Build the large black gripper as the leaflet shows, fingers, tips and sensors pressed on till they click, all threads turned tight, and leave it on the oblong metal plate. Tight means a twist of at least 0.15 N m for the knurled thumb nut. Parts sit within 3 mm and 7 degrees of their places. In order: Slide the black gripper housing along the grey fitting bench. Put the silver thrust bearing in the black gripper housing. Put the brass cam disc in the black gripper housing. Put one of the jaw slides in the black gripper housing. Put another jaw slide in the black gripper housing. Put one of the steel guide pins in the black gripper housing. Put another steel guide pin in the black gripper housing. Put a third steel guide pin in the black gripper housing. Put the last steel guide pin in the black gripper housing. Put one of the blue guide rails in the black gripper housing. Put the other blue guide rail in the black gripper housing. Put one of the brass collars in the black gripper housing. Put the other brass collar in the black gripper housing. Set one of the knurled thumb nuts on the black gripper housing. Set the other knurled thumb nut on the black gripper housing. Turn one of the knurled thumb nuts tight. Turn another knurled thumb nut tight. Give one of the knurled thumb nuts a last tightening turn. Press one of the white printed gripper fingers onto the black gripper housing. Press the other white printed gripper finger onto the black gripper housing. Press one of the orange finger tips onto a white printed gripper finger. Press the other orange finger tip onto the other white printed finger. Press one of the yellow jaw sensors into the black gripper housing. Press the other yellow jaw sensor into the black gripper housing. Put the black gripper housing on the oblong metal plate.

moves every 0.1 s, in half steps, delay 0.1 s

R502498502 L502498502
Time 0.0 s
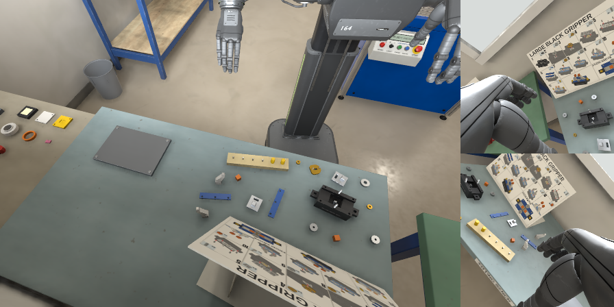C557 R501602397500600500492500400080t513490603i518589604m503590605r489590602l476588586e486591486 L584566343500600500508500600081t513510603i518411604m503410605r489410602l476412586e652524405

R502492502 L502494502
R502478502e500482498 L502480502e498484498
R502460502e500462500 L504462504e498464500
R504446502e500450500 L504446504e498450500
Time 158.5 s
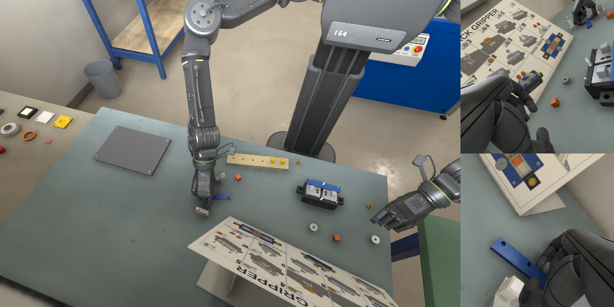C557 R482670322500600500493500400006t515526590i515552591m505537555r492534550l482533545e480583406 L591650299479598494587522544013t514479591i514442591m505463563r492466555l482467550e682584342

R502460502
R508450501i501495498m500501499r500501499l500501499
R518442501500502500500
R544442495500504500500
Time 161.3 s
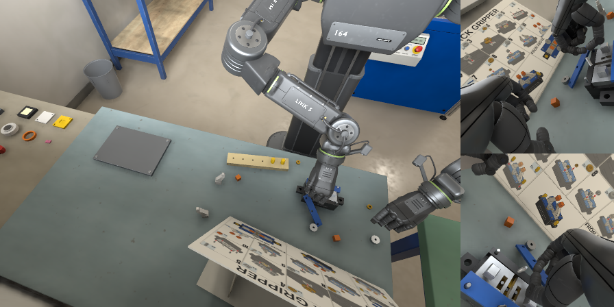C557 R558654317502600505469506405000t514533590i516544592m505536562r491534555l482533550e506583378 L591650298479598494587522544013t514479591i514442591m505463563r492466555l482467550e682584342

R496496504498496500500 L496500502502500500500i500499500
R485488509494484500500t501502499i501497498r500500499 L490502499514502499500
R471482514490470501500t501502498i501496497m500500498r500500498l500500498 L472502496528504500500t500501500
R452480522486460501500m500500497r500500497 L436504503536504501500
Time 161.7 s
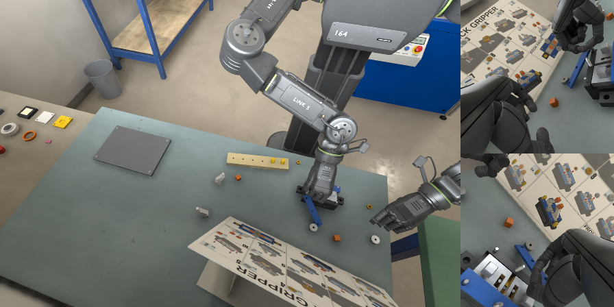C557 R556653318501600503476503403000t514534590i516543592m505536562r491534555l482533550e502582381 L590651298479598501588518545014t514479591i514442591m505463563r492466555l482467550e679584341

R436482529486456499500l500500498 L401508512540506503500
R424486534484454499500i500497499m500500498r500500498l500500498e420478577 L379516520542506501500e382540475
R419490537484454497500m500500498r500501498 L377522524542504501500e372542482
R422492534484456497500l500501499 L391526523540504501500
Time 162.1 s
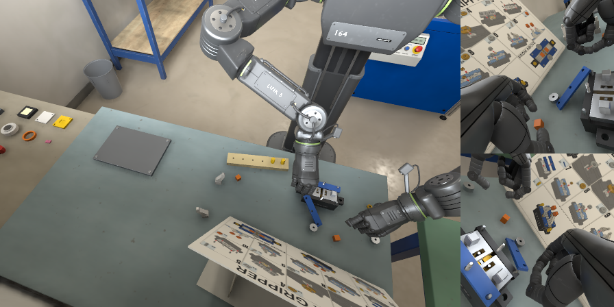C557 R545651322502600494503494400000t514534590i516543592m506536559r491534552l482533547e489579393 L572653301479594526589508545015t514480591i514441591m505463563r492466555l482467550e661590337

R430494532486456495500 L413526519540504501500
R444496526486456495500 L437526515540504501500
R456498522485454493500 L457522511538504501500
R463498517485454493500 L477514508526502502500
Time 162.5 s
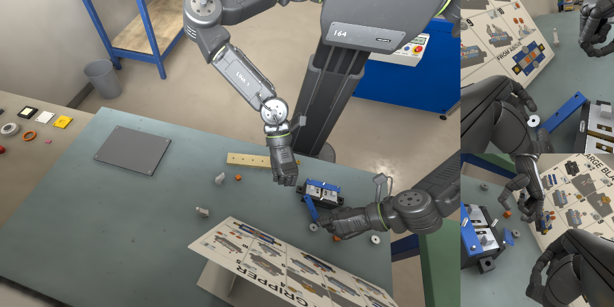C557 R534650326507599486528485405000t514534590i516543592m506536558r491535551l482534547e480576405 L559658303480585548590497543015t514480591i514441591m505463563r492466555l482467550e643597338

R471498512487458493500
R483498509492472495500 L498502504
Ri501498498
hold
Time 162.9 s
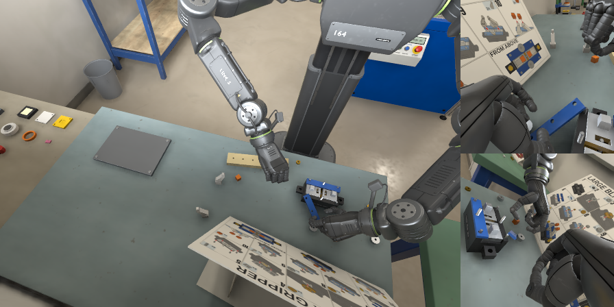C557 R530650328513597482545478413000t514534590i516543592m506536558r491535551l482534547e478572408 L557658304480582553590495542015t514480591i514441591m505463563r492466555l482467550e639599339

hold
Rt500502499
Ri500498499
hold
R504498502 L504498502
R506498502 L506498502
L506498502
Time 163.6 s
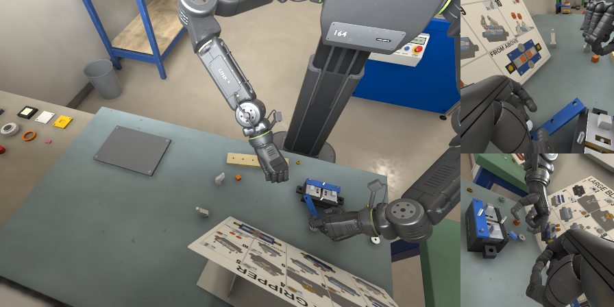C557 R530650328514597482545478413000t514534590i516543591m506536558r491535551l482534547e478572407 L557658304480582553590495542015t514480591i514441591m505463563r492466555l482467550e639599339

hold
hold
Rt500501499
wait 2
L501508508498500498500
L497518512496498498500
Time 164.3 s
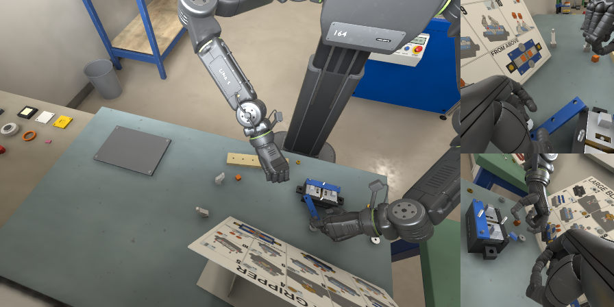C557 R531650328514597482545478413000t514533590i516543591m506536558r491535551l482534547e478572407 L558659304480582553590495542015t514480591i514441591m505463563r492466555l482467550e639599339

L495524516
L495524516
L497522516
L499518514
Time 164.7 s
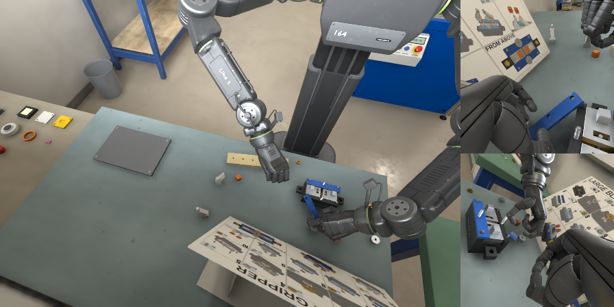C557 R531650328514597482545478413000t514533590i516543591m506536558r491535551l482534547e478572407 L557663306480583551590495543015t514480591i514441591m505463563r492466555l482467550e639601339

L499512510
L501508508
L500504506
hold
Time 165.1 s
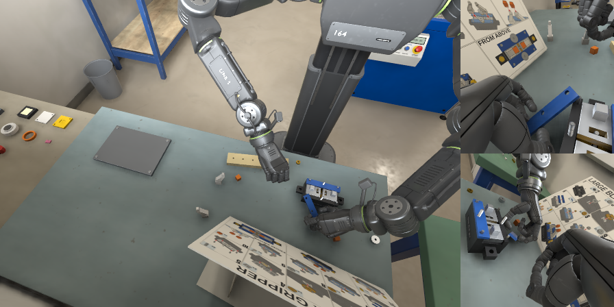C557 R531650328514597482545478413000t514533590i516543591m506536558r491535551l482534547e478572407 L556665307480583551590495543015t514480591i514441591m505463563r492466555l482467550e639602340

hold
hold
Lt501495499i500505500
hold
Li500505500
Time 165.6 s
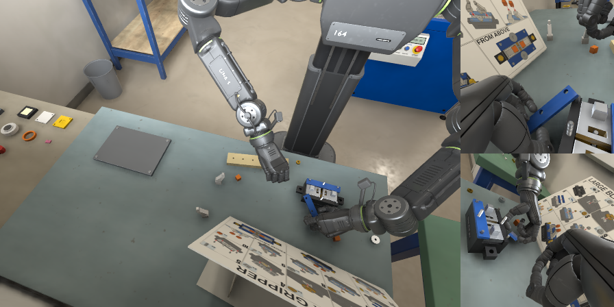C557 R531650328514597482545478413000t514533590i516543591m506536558r491535551l482534547e478572407 L556665308480583551590495543010t514476590i514445591m505463563r492466555l482467550e639602340

Lt500498500i500505500
Li501505500
Lt499502500i500501499
Lt500499499i500502498m500500498r500500499l500500499
Lt501496498i501504497m500500497r500500497l500500498
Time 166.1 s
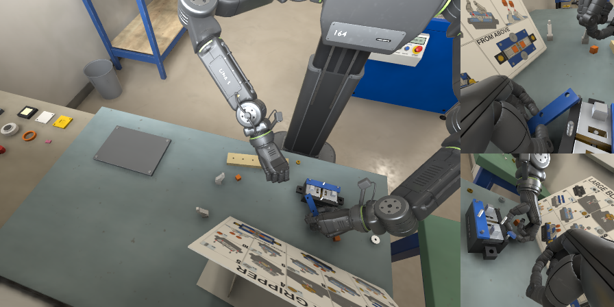C557 R531650328514597482545478413000t514533590i516543591m506536558r491535551l482534547e478572407 L556665308480583551590495543008t514476590i515448591m505463563r492466555l482467550e639602340

Ll501500498
Lt501494498i501505498m500500497l501500498
Rt501502500 L502498502m500500497r500500498l501500498
Lr500500498
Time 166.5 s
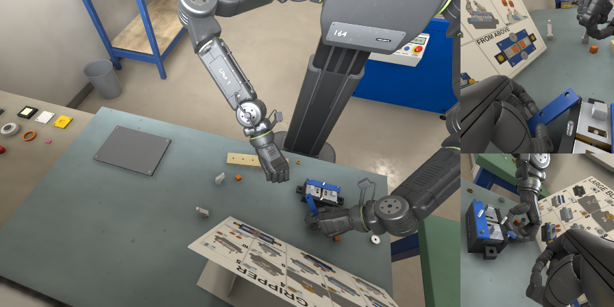C557 R531650328514597482545478413000t514533590i516543591m506536558r491535551l482534547e478572407 L556665308480583551590495543007t515475590i515448591m505463559r492466553l483467547e639602340

Lm500500497r500500498l500500498
Rt500502499
L502496502i501506498m500500497r500500498l500500498
L502488502
L502478504
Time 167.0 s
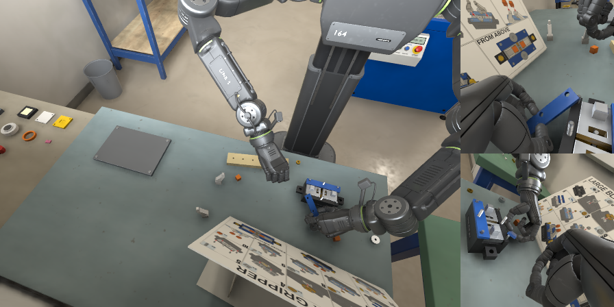C557 R531650328514597482545478413000t514534590i516543591m506536558r491535551l482534547e478572407 L556665308480583551590495543006t515475590i515448591m505463555r492466550l482467545e639602340

L502466504m500499499r500499498l500499499
L502458502498498498500t500494498m500499499e515468487
L504456504492488495500
L506460506485476491500r499499499l500499499
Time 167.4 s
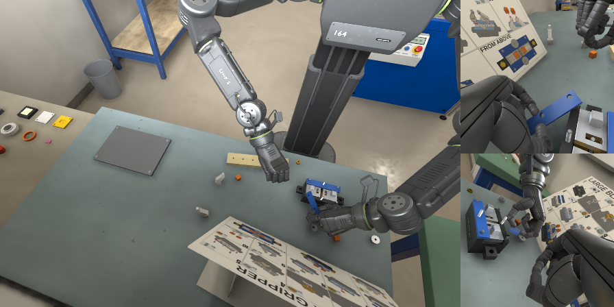C557 R531650328514597482545478413000t514534590i516543591m506536558r491535551l482534547e478572407 L556660308480584550590495544006t515475590i516450591m505462553r492466548l482466544e643597338

L509464513481468489500t501494497
L514468519479464490500
L520472525479464490500e515382481
L524478528481466487500e501388488
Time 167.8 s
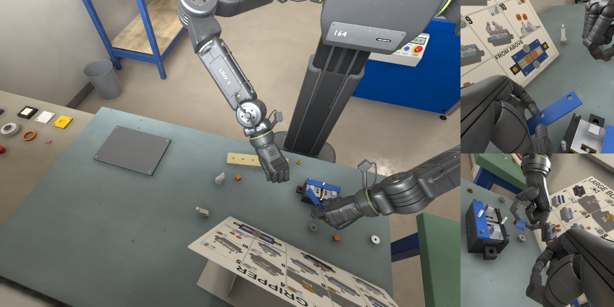C557 R531650328514597482545478413000t514534590i516543591m506536558r491535551l482534547e478572407 L557655308478591536579495561006t515475591i516450591m505462553r491465547l482465543e649581334

L527486532483466485500e508438495
L524492530483464483500e510476499
L520496525481462483500e510504501
L516496519479460484500e496510500
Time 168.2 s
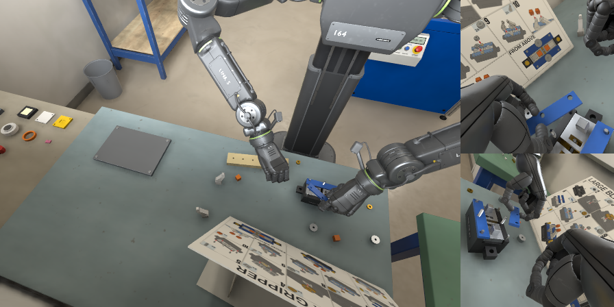C557 R531650328514597482545478413000t514534590i516543591m506536558r491535551l482534547e478572407 L562653313481596522565496576006t515475591i516450591m505462553r491465547l482465543e651574333

L511502515480460481500
L509506513482460479500
L505506510484462477500
L503508508486464477500
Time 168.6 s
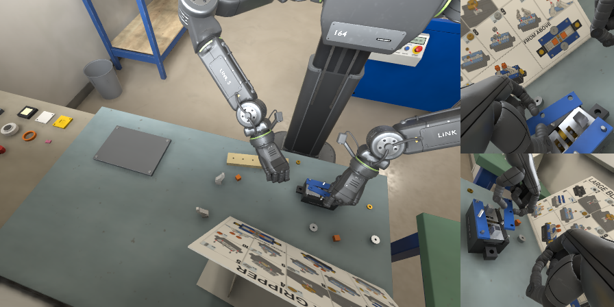C557 R531650328514597482545478413000t514534590i516543591m506536558r491535551l482534547e478572407 L564654315488599507546499589006t515474591i516450591m505462553r491465547l482465543e647576333

L502506506491474483500
hold
L502502504498494496500
Lt501493496i500504499r500499500
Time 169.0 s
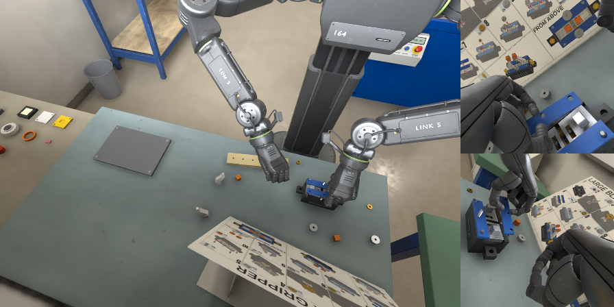C557 R531650328514597482545478413000t514534590i516543591m506536558r491535551l482534547e478572407 L564655315496600501533500594006t515474591i516450591m505462553r491465547l482465543e642576333

L502500502
Ri500499499
Rt500501499
hold
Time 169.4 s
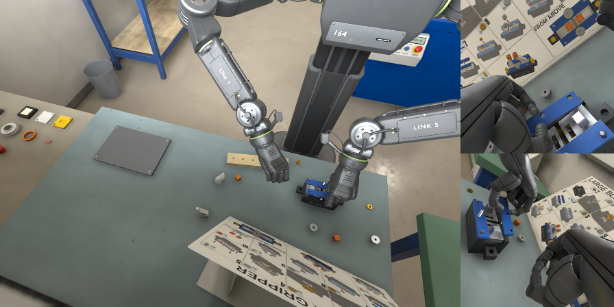C557 R531650328514597482545478413000t514534590i516543591m506536558r491535551l482534547e478572407 L564655315497600501532500595006t515474590i515449591m505462553r491464547l482465543e641577333

hold
hold
L502498500510498503500
L500498500521496506500
Ri501498499 L502498500529496508500
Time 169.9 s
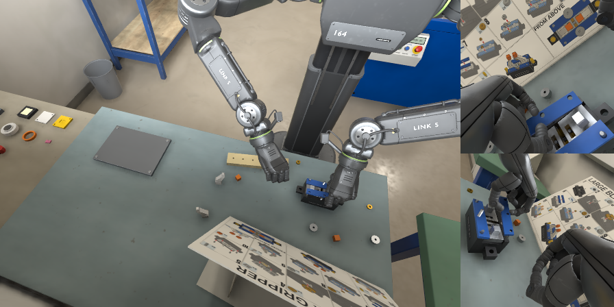C557 R531650328514597482545478413000t514534590i516543591m506536558r491535551l482534547e478572407 L564655315496600504532498595006t515474590i515449591m505462553r491464547l482465543e642577333

L502498500531496508500
L502498498533496509500e510502499
Rt501502499i500498499 L500498500531496510500
L500496500523498508500
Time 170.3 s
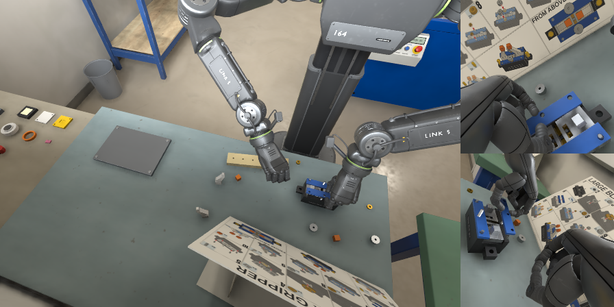C557 R531650328514597482545478413000t514534590i517543591m506536558r491535551l482534547e478572407 L564655316491597522530482594006t515474590i515449591m505462553r491464547l482465543e645577333

hold
L502498502
hold
hold
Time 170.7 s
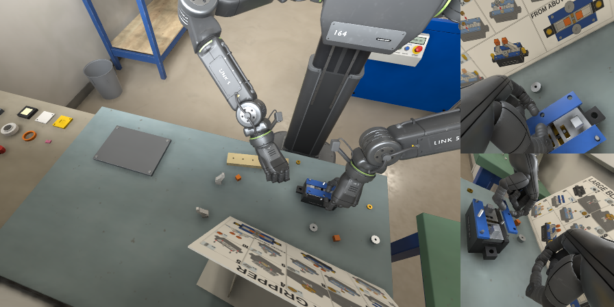C557 R531650328514597482545478413000t515534590i517543591m506536558r491535551l482534547e478572407 L563655316488595529530475592006t515474590i515449591m505462553r491464547l482465543e645577333

hold
L502498502500498498500
L502498502502498498500
L502504502
L502510502
L502514502
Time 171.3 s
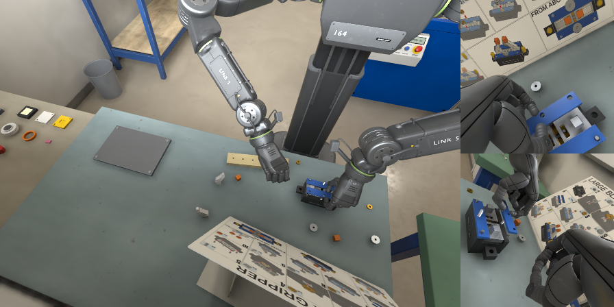C557 R531650328514597482545478413000t515534590i517543591m506536558r491535551l482534547e478572407 L563655316489595530529474592006t515474590i515449591m505462553r491464547l482465543e645578333

L502514502
L502512502
L502510502
L502510502
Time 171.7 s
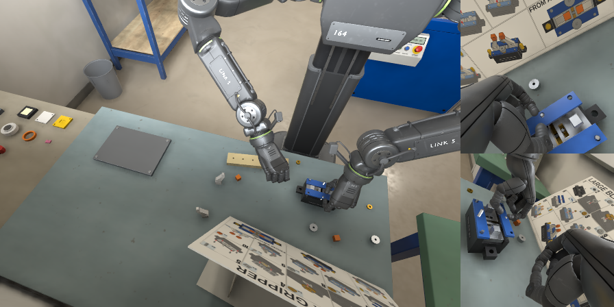C557 R531650328514597482545478413000t515534590i517543591m506536558r491535551l482534547e478572407 L563658316489595530529474592006t515474590i515449591m505462553r491464547l482465543e644579333

L502508502
L504508502
L502506502
L502504502
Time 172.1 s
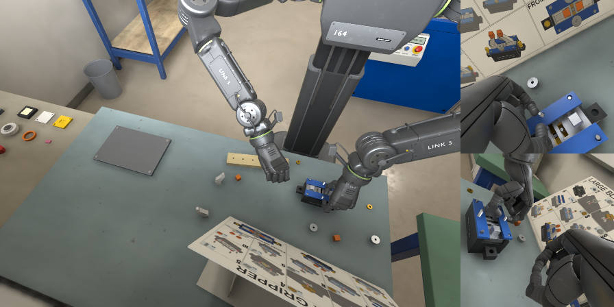C557 R531650328514597482545478413000t515534590i517543591m506536558r491535551l482534547e478572407 L564659316489595530529474592006t515474590i515449591m505462553r491464547l482465543e644580333

L502502502
hold
hold
hold
